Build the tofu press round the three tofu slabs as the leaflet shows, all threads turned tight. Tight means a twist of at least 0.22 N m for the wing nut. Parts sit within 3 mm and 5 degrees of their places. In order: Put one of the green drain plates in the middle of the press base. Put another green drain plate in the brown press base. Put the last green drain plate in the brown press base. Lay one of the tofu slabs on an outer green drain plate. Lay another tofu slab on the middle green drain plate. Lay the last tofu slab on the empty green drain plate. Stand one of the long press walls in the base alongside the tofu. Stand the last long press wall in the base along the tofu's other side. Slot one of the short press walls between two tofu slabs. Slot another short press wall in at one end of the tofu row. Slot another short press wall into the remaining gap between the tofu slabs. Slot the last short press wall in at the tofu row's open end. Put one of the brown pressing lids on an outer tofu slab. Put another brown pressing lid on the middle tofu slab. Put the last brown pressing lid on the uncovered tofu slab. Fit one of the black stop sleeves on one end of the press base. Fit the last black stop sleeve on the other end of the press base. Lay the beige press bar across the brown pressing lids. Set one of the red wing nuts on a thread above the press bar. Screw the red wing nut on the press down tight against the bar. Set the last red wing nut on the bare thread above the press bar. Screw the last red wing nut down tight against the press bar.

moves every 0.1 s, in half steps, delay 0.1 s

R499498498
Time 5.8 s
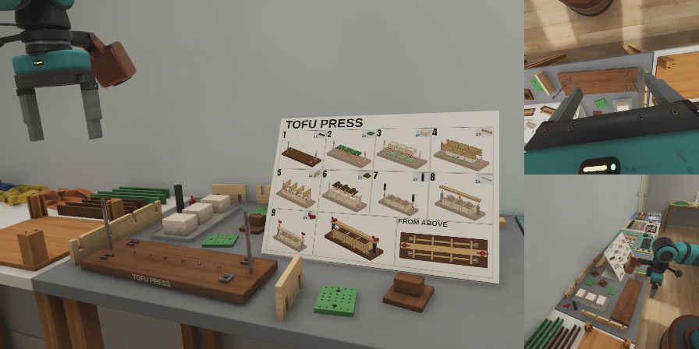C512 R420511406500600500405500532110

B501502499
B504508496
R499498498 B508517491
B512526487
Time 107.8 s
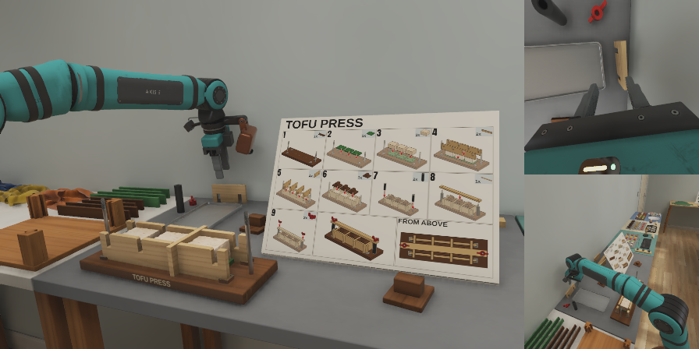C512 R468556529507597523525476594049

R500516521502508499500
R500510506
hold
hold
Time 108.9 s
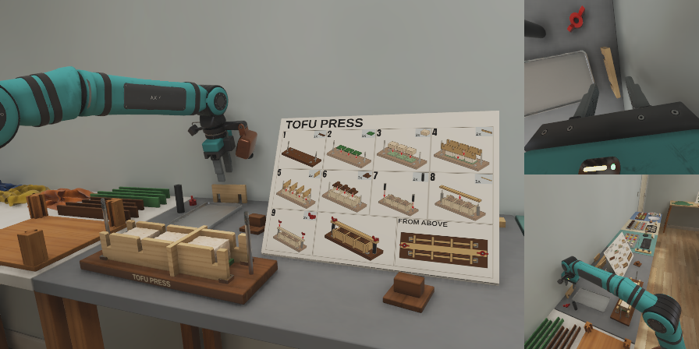C512 R469560534509597524532474591049

R499538498
R499528498
R497520499
hold
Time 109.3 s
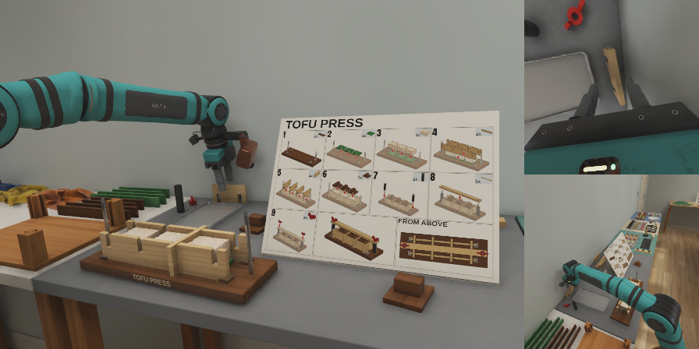C512 R469567534509597524532475591049

hold
R499498498
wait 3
R499496498502500499460
R499496498502500499460
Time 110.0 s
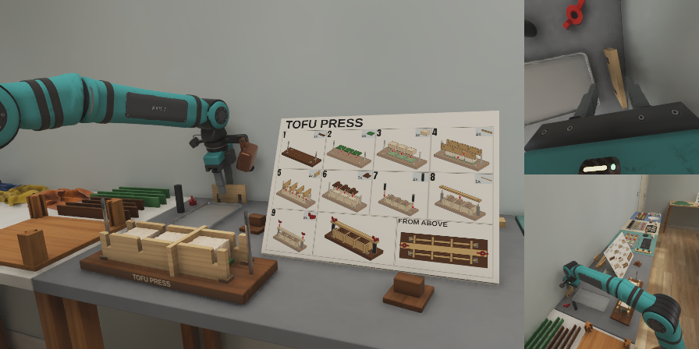C512 R469568534509597524532474591049

R499496498500500500460
R499498498500500500473
hold
hold
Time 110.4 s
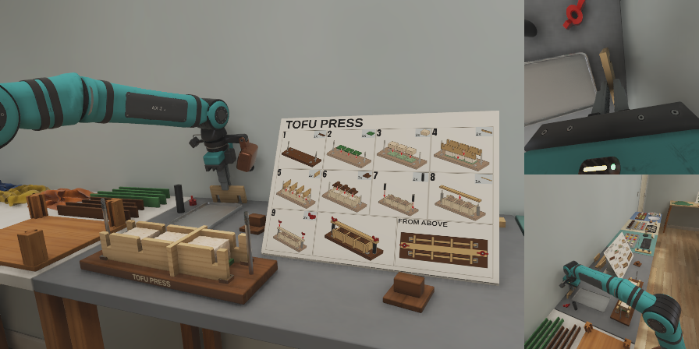C512 R469568534509597524532474591009

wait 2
R494476489500496500500
R485456476497490499500
R472440448496478499500
R460440423494468500500
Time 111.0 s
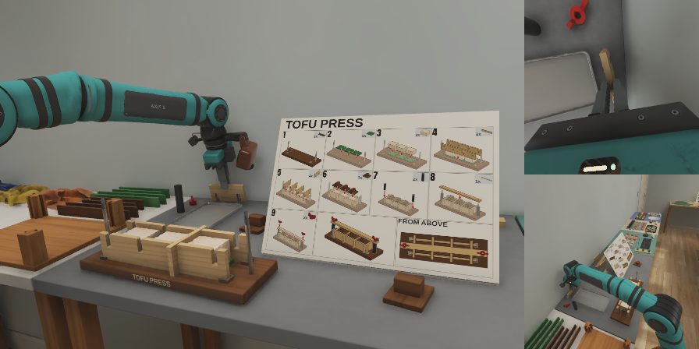C512 R468566533508597524530474592009

R454448405492460502500
R450458399492458502500
R449466399492456501500
R448468398492456501500
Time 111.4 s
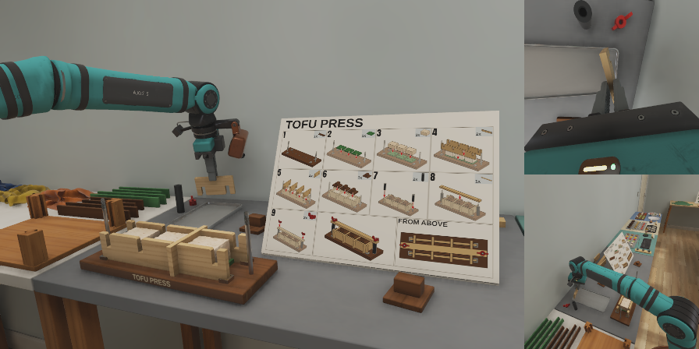C512 R461556518503598522509478597009

R449470397492456500500
R450470396490456500500
R451472396490456499500
R451472398492456499500
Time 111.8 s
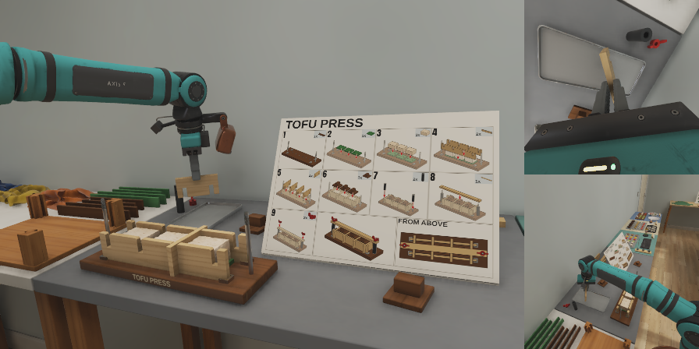C512 R452552500498599517483483597009

R451472399492456498500
R451472398492456498500
R451472396491456496500
R452472397491456496500
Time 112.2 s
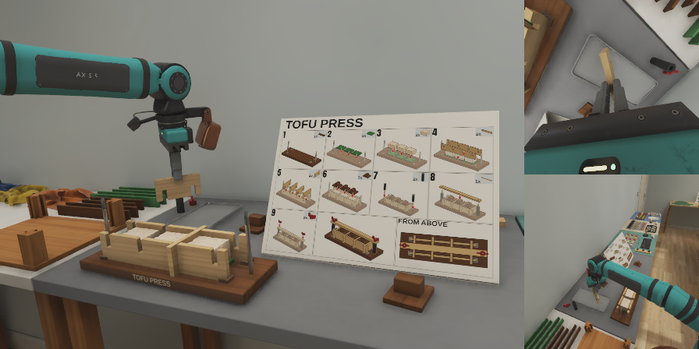C512 R443547482495599511457488589009

R452472399493456496500
R452472399493456496500
R452474398494456495500
R452480397494456495500
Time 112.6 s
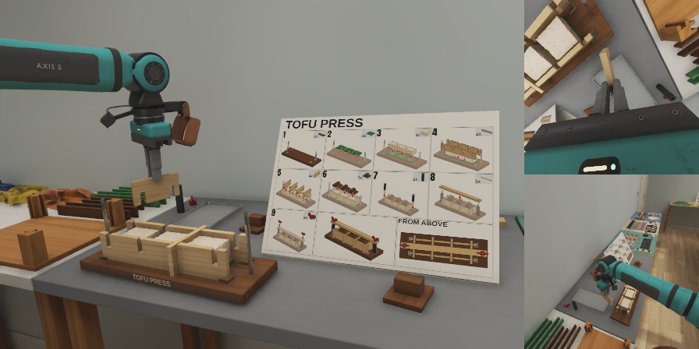C512 R435543464496600506434493575009

R454490402494458494500
R457500410495460494500
R465516426495468494500
R474528446497476495500
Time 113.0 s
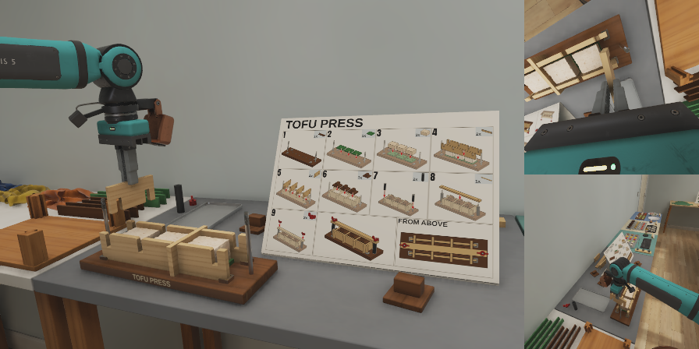C512 R427541447498600502417498555009

R485532467
R494526485
R497514495
R497506499
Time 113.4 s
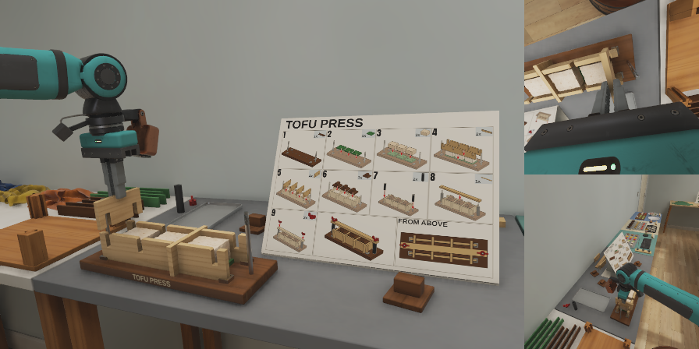C512 R424546440500600500411500546009

R497500499
hold
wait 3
R499500498
R499504498499498498500
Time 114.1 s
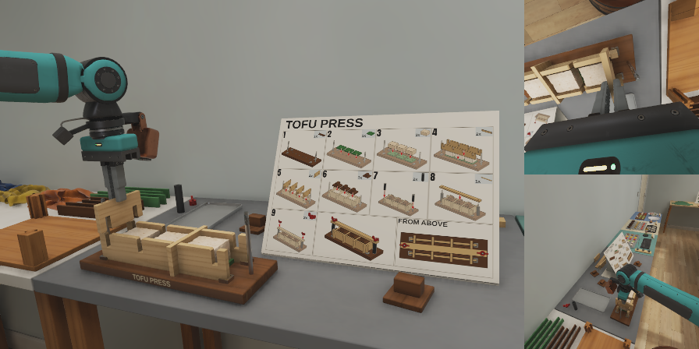C512 R424547440500600500411500546009

R497510499
R497512499
R497512499499500498500
R499512498
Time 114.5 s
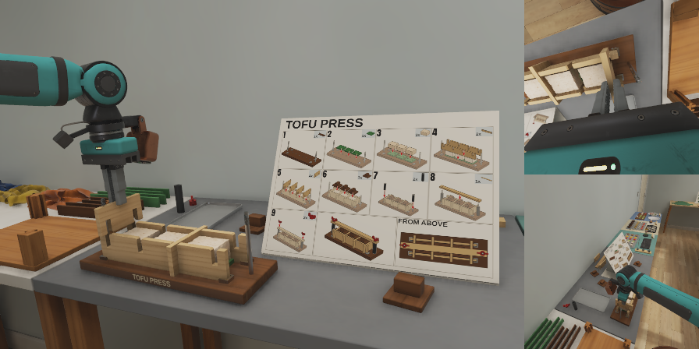C512 R424549440501600500411501545009

R499512498
R499512498
R499512498
R499512498
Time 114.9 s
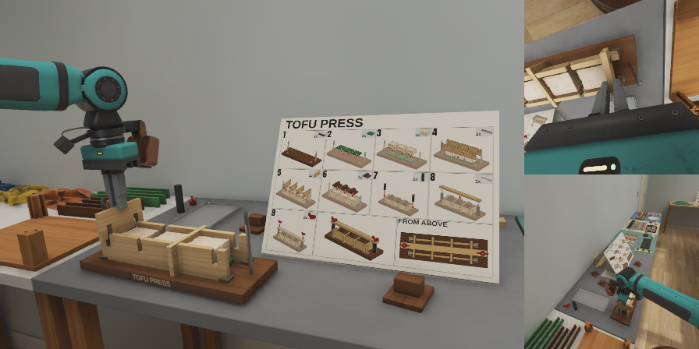C512 R424552440501600499411502546009

R499512498
R499510498
R499510498
R499512498
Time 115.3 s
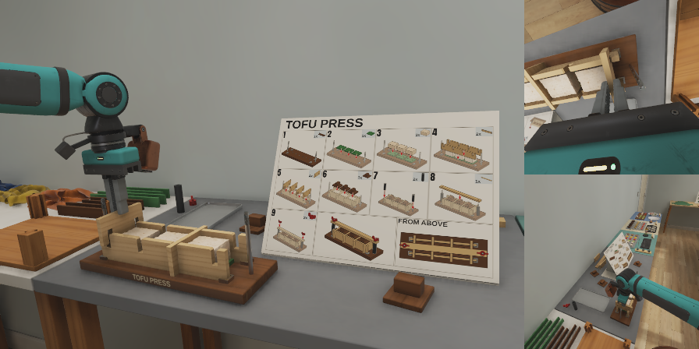C512 R424554440502600499411502546009

R497512499
R497512499
R497512499
R499512498
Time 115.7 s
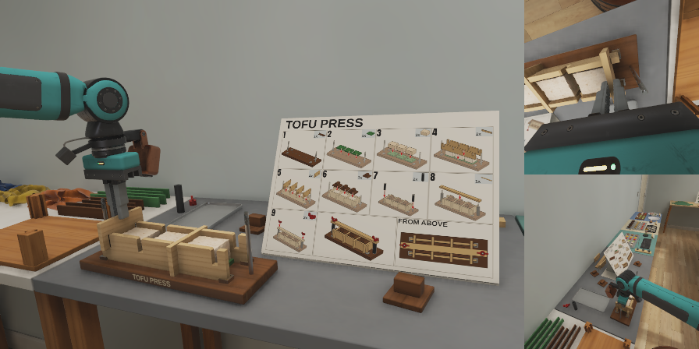C512 R424556440502600499411502546009

R498512501
R498512501
R497512499
R497512499
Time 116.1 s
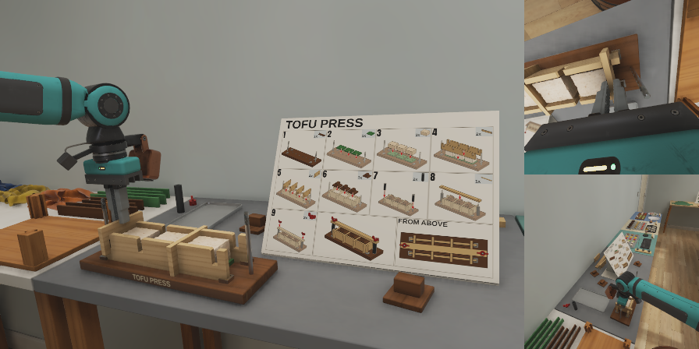C512 R424559440502600499411502546009

R497512499
R497512499
R499510498
R499506498
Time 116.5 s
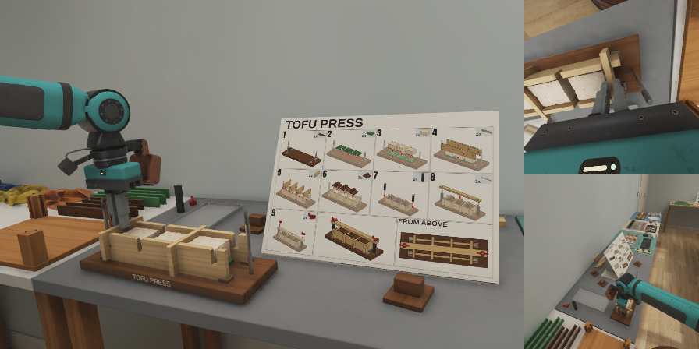C512 R424562440502600499411502546009

R499504498
hold
hold
hold
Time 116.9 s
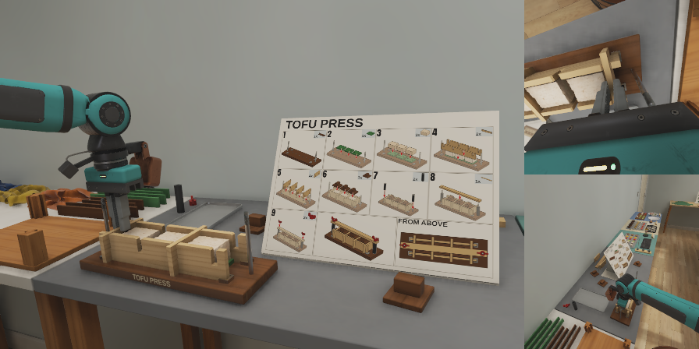C512 R424562440502600499411502546009

R499498498500500500519
hold
hold
hold
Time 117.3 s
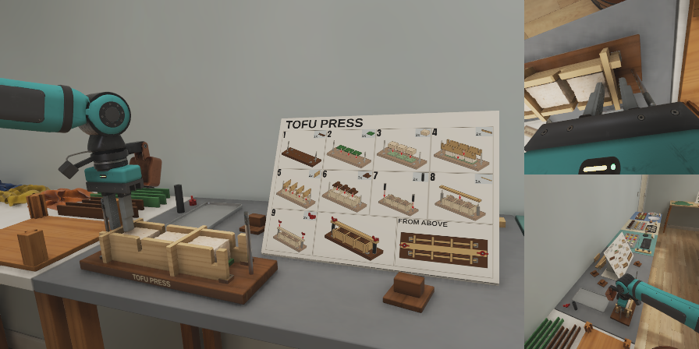C512 R424562440501600499411502546028

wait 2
R508478507502504499500
R522460520504512498500
R548452545509524495500
R573462567511536492500
R594476584514544489500
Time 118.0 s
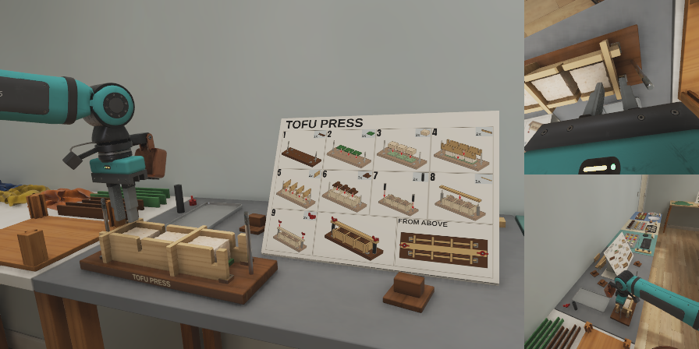C512 R427557443503600501414502551028

R604486589514548488500
R608492588514550486500
R610496587513552485500
R613498584514552483500
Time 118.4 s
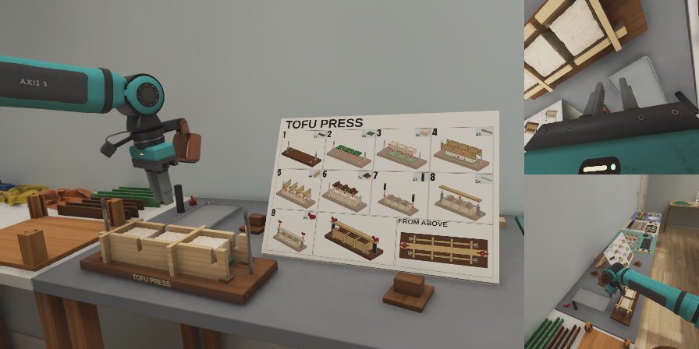C512 R447554461512599508435502576028

R615500580512550481500
R617500577510550481500
R618500575508550482500
R621498571507550481500
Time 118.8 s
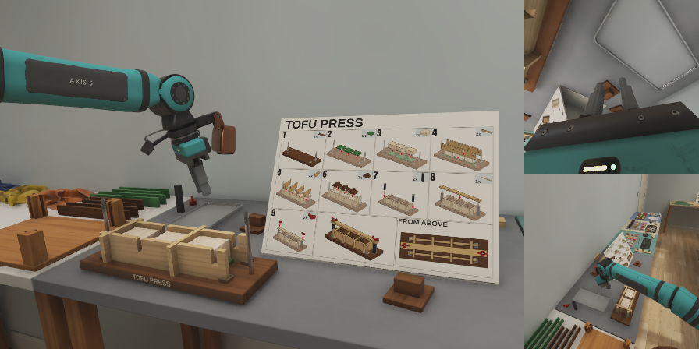C512 R465554473523597509458501591028

R623498565506550479500
R627498559504550478500
R629498550502552478500
R632498542501552478500
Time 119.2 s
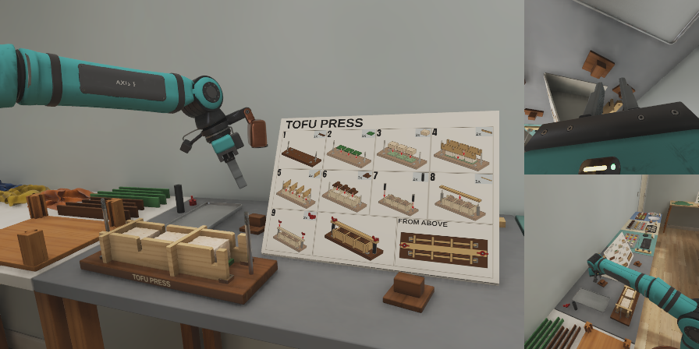C512 R490554486537593502492501600028

R635498532501550478500
R637498517497550478500
R637500500496550480500
R629504481494548481500
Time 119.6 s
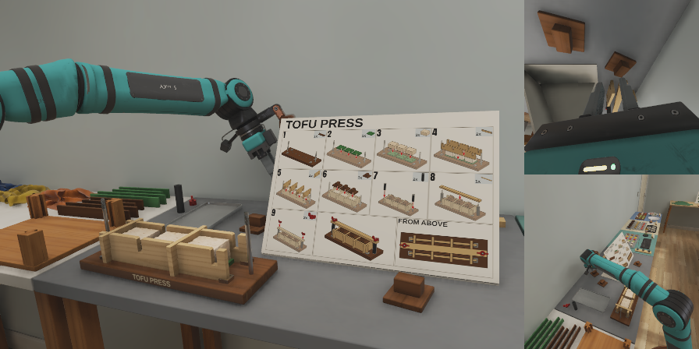C512 R511555492546588491519500598028

R616508463495546481500
R592512454495538485500
R566516456494530487500
R538516469496518493500
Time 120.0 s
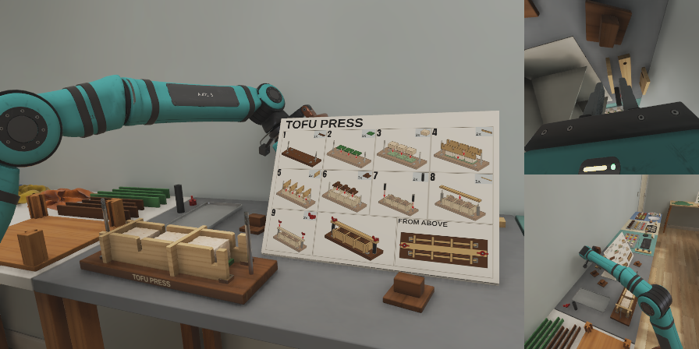C512 R532556487550583475546500589028

R518514483
R506510494
R499506498
R497500499499500498500
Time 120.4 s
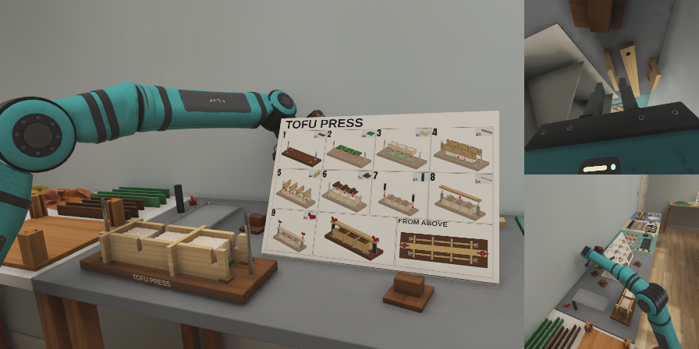C512 R538560483550581469553500585028

hold
hold
hold
hold
R497514499
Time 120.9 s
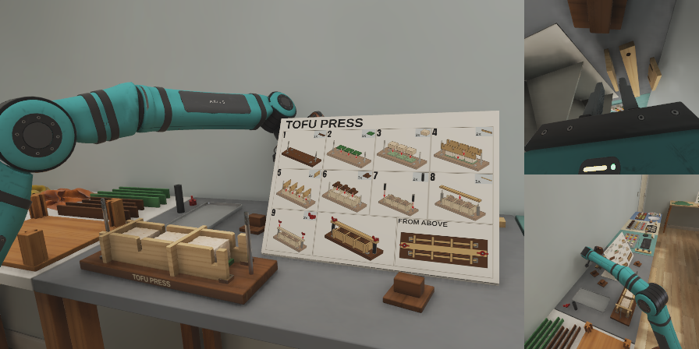C512 R538560483550581469553500585028

R497530499
R497544499
R497546499
R497542499
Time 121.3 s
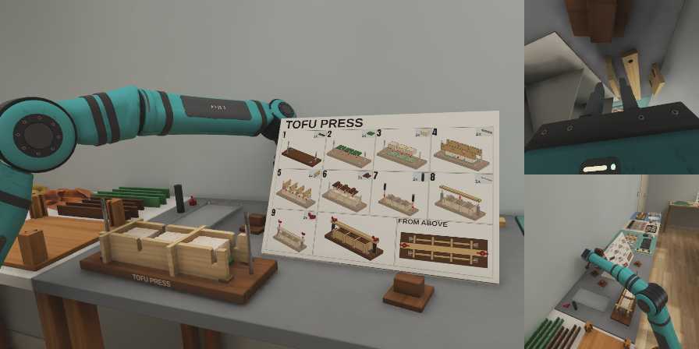C512 R538567483550581469553500585028

R497536499
R497524499
R497516499
hold
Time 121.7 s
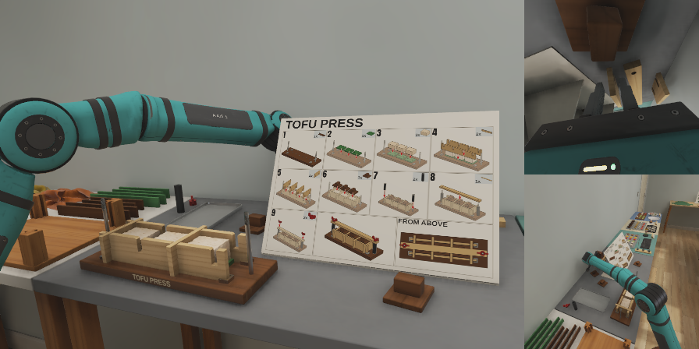C512 R538572483550581469553500585028

hold
hold
hold
R497496499500500500472
hold
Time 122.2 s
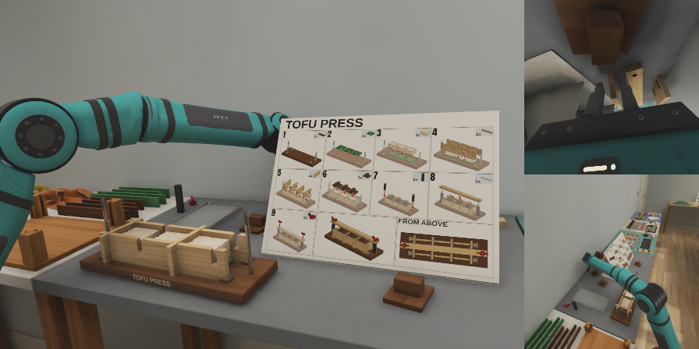C512 R538573483550581469553500585019

hold
hold
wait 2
R494472501500498500500
R485448502500496500500
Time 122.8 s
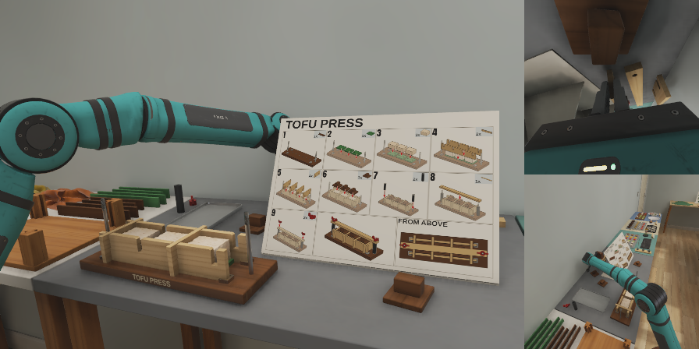C512 R538573483550581469553500585009

R455430511500486500500
R422432522500474500500
R393442527499464498500
R377454528500460500500
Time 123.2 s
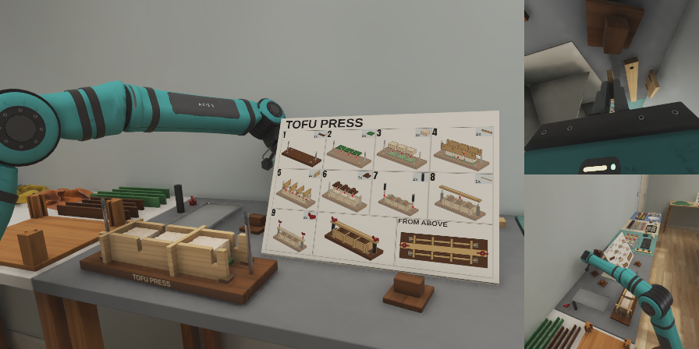C512 R529562485553581474544500590009

R368470524500458500500
R367478520503458501500
R366482512502456499500
R365484503500456500500
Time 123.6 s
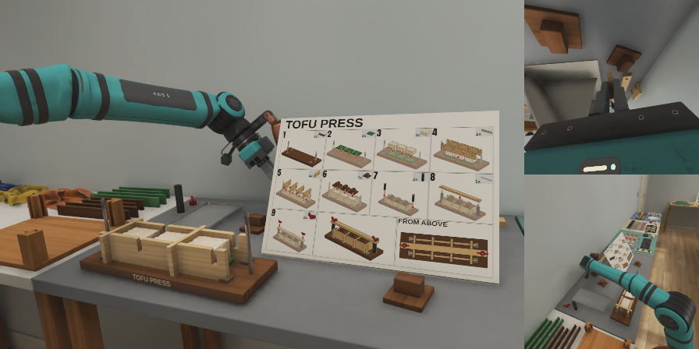C512 R507557490558580488520500598009

R365486492500456502500
R366486483500456502500
R369486469502456502500
R372486457502458502500
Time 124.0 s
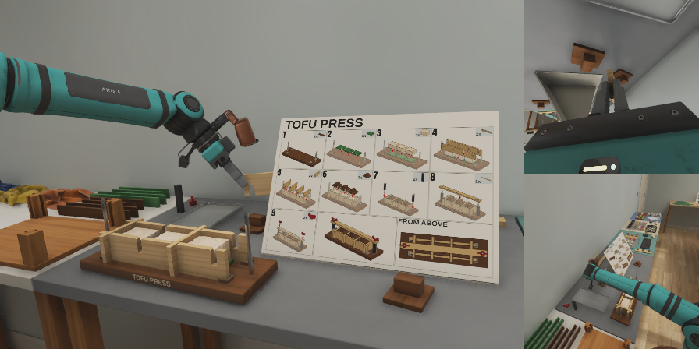C512 R480555488559580506489500599009

R380486440500458502500
R387484429500456500500
R397486415500456500500
R406486405502456501500
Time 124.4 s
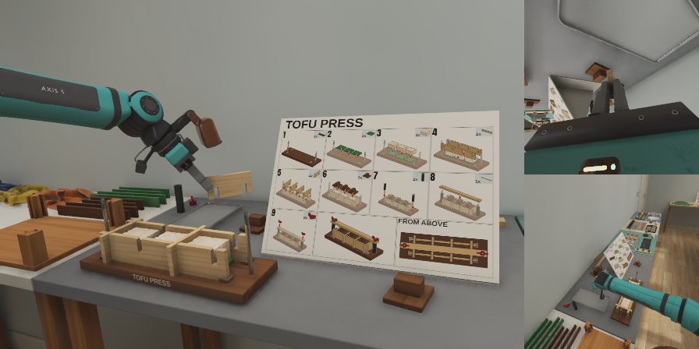C512 R462553478556581520466500594009

R418486397501458503500
R427486388499458502500
R437484383500458500500
R445486379500456500500
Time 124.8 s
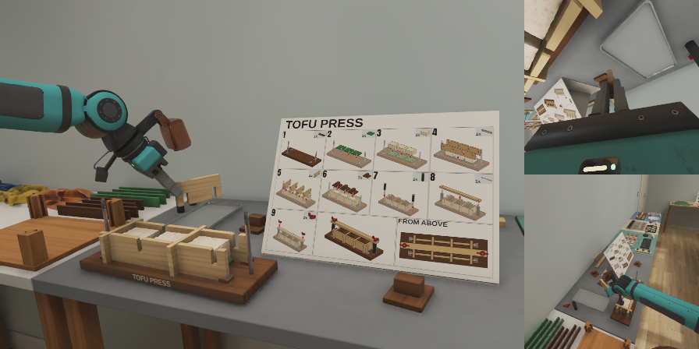C512 R446551457547581535440500580009

R455486377500456500500
R462488375498456499500
R469492377499458499500
R474496384499460499500
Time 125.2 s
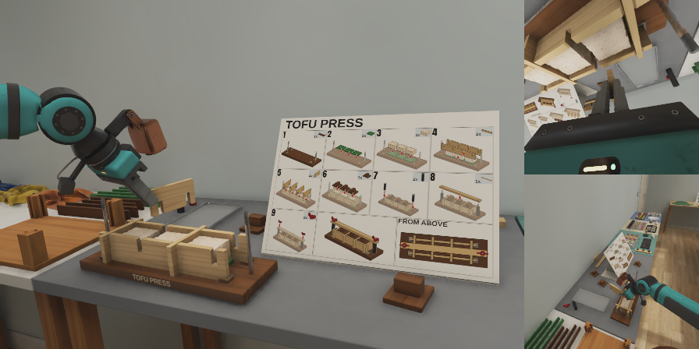C512 R440549438538581546423500564009

R481504401498466501500
R487508421498474501500
R493514450498484501500
R496516472
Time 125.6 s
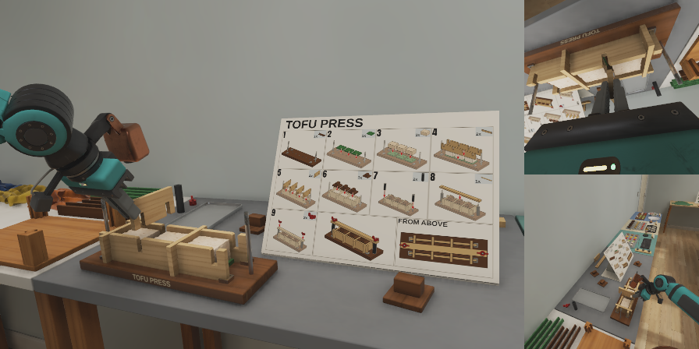C512 R437550421528581552412500548009

R499512489
R500506496500498500500
R501502497
hold
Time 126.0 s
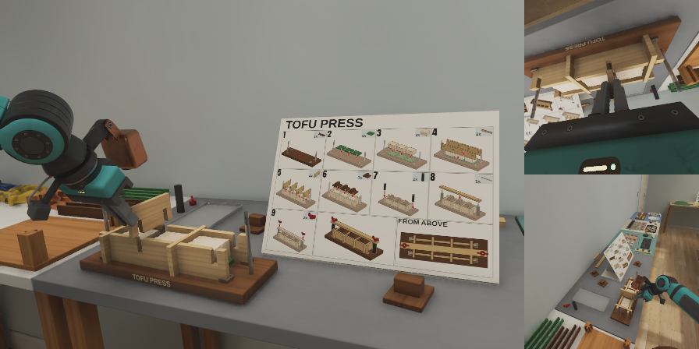C512 R436552419527581552411500546009

hold
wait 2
R499500498
R498506496500502500500
R498510496
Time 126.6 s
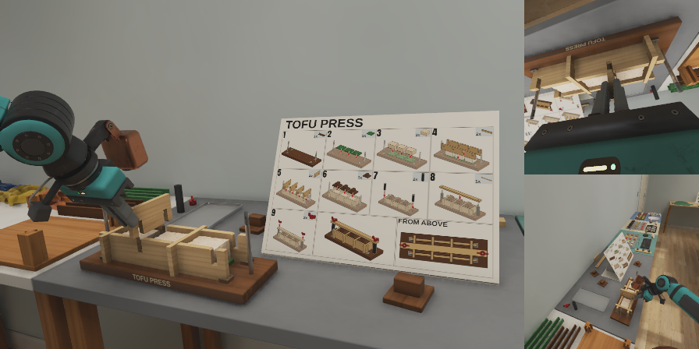C512 R437553419527581552411500546009

R496512497
R497512499
R499512498
R499510498
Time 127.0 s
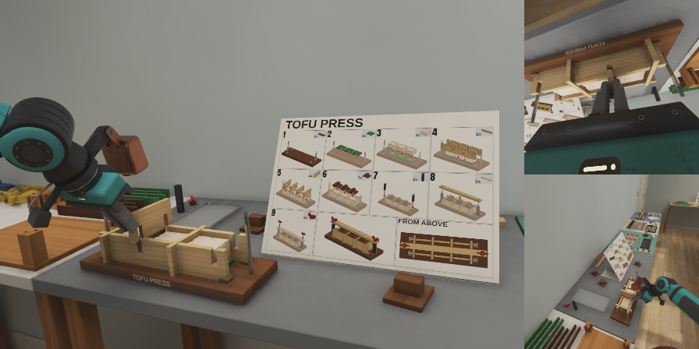C512 R436555419527581552411500546009

R499510498
R499512498
R499512498
R499512498
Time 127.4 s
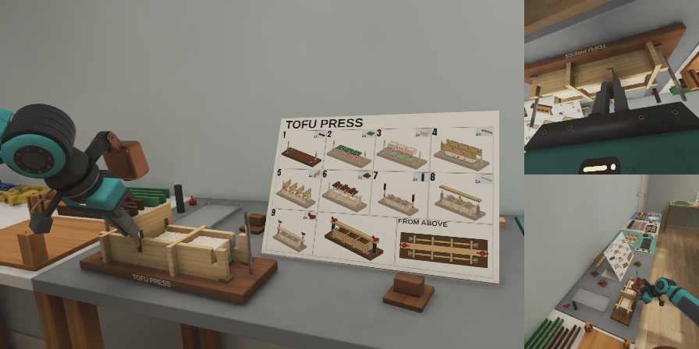C512 R436557419527581552411500546009

R499512498
R499512498
R499512498
R499512498
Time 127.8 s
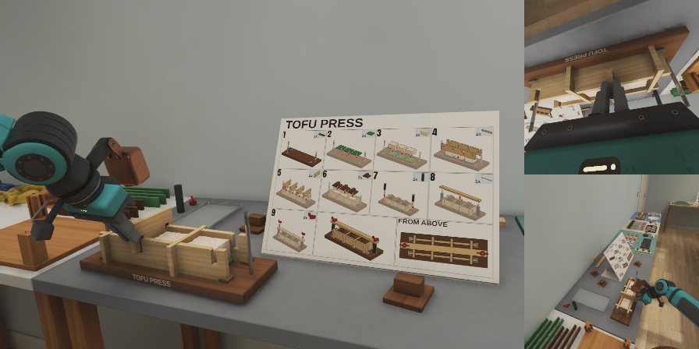C512 R436560419527581552411500546009

R497512499
R497512499
R497512499
R499512498
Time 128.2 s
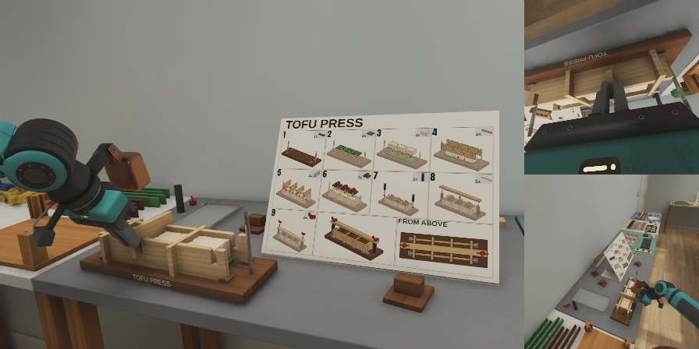C512 R436562419527581552411500546009

R499512498
R499512498
R499512498
R499512498
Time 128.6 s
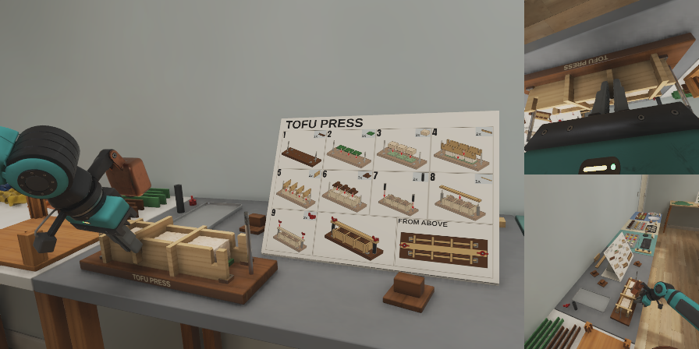C512 R436565419527581552411500546009

R499512498
R499510498
R499508498
hold
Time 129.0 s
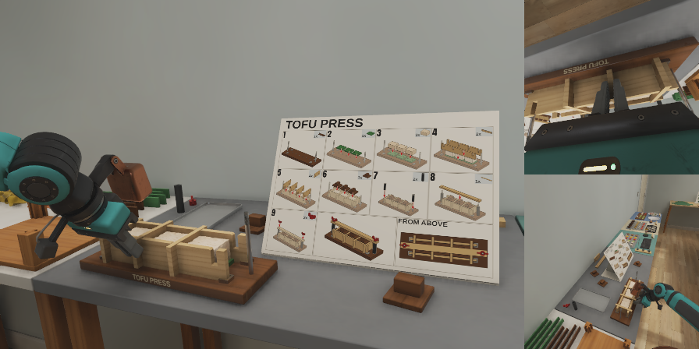C512 R436567419527581552411500546009

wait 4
R499500498
hold
hold
R499500498500500500540
R499500498500500500540
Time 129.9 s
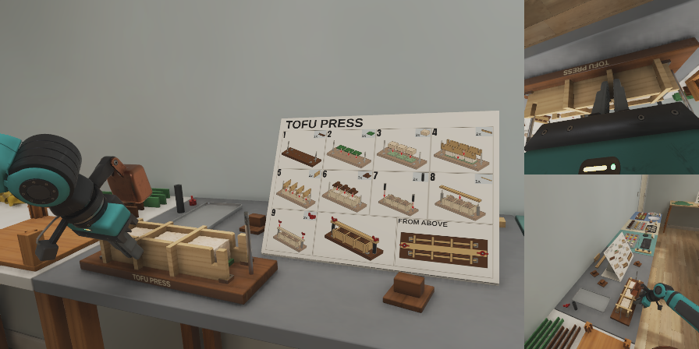C512 R436568419527581552411500546009

R499500498500500500540
R499498498500500500525
hold
hold
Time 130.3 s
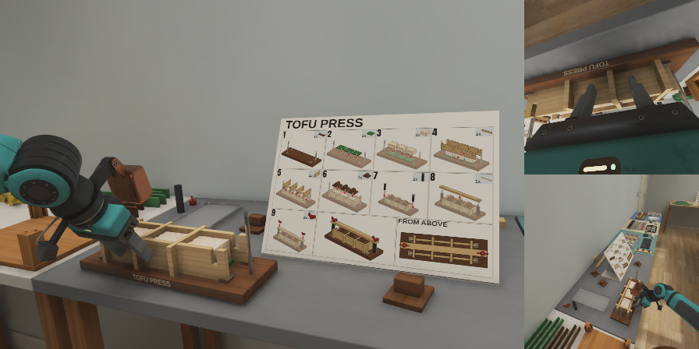C512 R436568419527581552411500546058

hold
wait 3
R497474495
R498446496
R505422518502506499500
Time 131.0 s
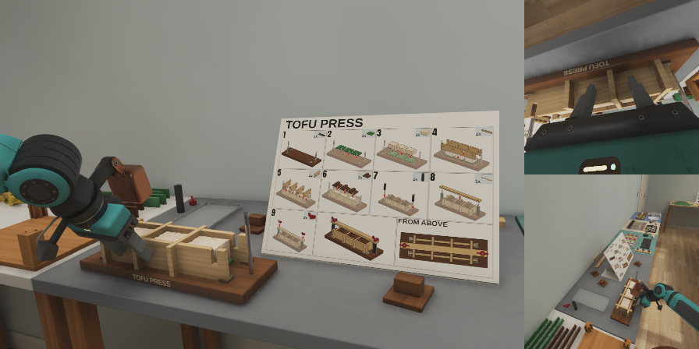C512 R436567419527581552411500546058

R514414549502512499500
R528424582504518500500
R538442605506524499500
R548460618508530498500
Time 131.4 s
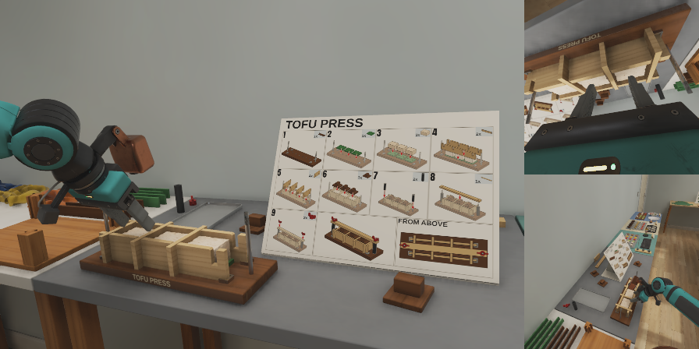C512 R439553426530580551414500552058

R552472623509536496500
R557482622511540495500
R559490620512544495500
R561494613512544495500
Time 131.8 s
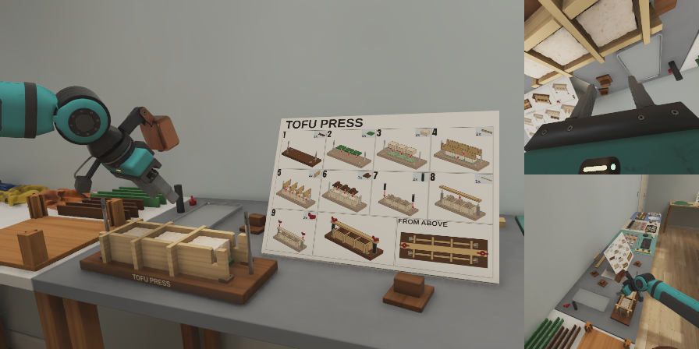C512 R448548447542578547427498568058

R560498608513546495500
R560500603512546494500
R561502601512546494500
R567502599513546494500
